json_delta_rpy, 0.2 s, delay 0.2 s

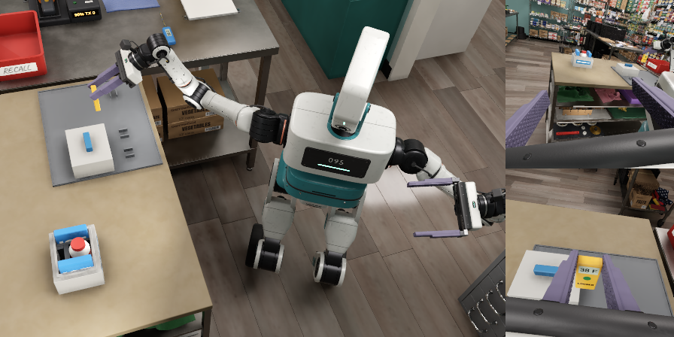R 94 -794 221, 40 -72 -56, -88 -48 0, 36. L 332 220 277, 22 -97 -13, -90 -25 35, 128. Base. Camera 1237 -182 1471, -61 -4 -79, -19 98 10

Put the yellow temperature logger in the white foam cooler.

{"right": {"position": {"x": 47.8, "y": 7.3, "z": 0.0}, "rotation": {"roll": 0.0, "pitch": 0.1, "yaw": -0.2}, "grip": 0.00}}
